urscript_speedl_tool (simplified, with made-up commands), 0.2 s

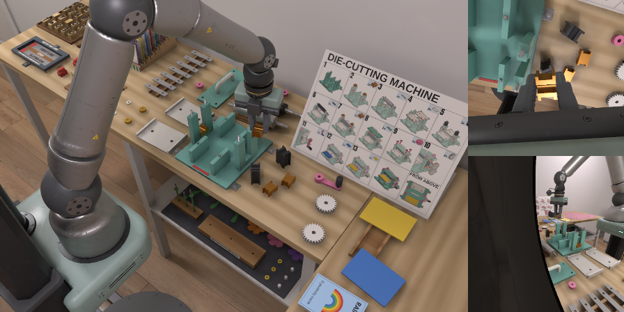R 27 814 834, 0 100 0, 94 -1 -34, 25. Camera 981, -4 74 67, 100 5 0

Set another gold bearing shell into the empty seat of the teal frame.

speedl(in_tool([0.027, -0.131, -0.022, 0.04, 0.03, 1.13]), a=5)
rq_move(218)
